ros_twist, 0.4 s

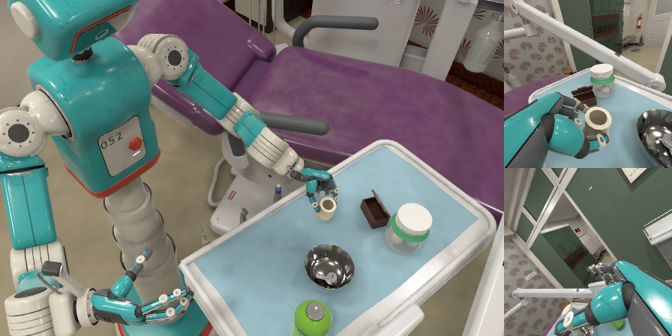R 416 -137 1169, 1 100 9, 100 -2 4, 63, tips 10 -8 81, 14 69 82, 3 70 83, -8 70 80, -19 69 68. L 425 215 970, 63 -23 -74, -36 -93 -1, 16, tips 10 -12 82, 10 -48 83, 4 -29 44, -6 -27 39, -14 -26 35. Camera 660 -236 1650, -45 47 -76, 72 70 0

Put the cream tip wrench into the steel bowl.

right_twist: {linear: {x: 0.000, y: -0.002, z: 0.000}, angular: {x: 0.00, y: 0.00, z: 0.00}}
right_gripper: {position: 0.063}
right_thumb: {thumb_x: 0.000, thumb_y: 0.000, thumb_z: 0.000}
right_index: {index_x: 0.000, index_y: 0.000, index_z: 0.000}
right_middle: {middle_x: 0.000, middle_y: 0.000, middle_z: 0.000}
right_ring: {ring_x: 0.000, ring_y: 0.000, ring_z: 0.000}
right_little: {little_x: 0.000, little_y: 0.000, little_z: 0.000}
left_twist: {linear: {x: 0.127, y: -0.143, z: 0.010}, angular: {x: 0.22, y: 0.54, z: -0.24}}
left_gripper: {position: 0.001}
left_thumb: {thumb_x: 0.000, thumb_y: 0.000, thumb_z: 0.000}
left_index: {index_x: 0.000, index_y: 0.000, index_z: 0.000}
left_middle: {middle_x: 0.000, middle_y: 0.000, middle_z: -0.004}
left_ring: {ring_x: -0.002, ring_y: -0.002, ring_z: -0.001}
left_little: {little_x: 0.000, little_y: -0.003, little_z: -0.001}
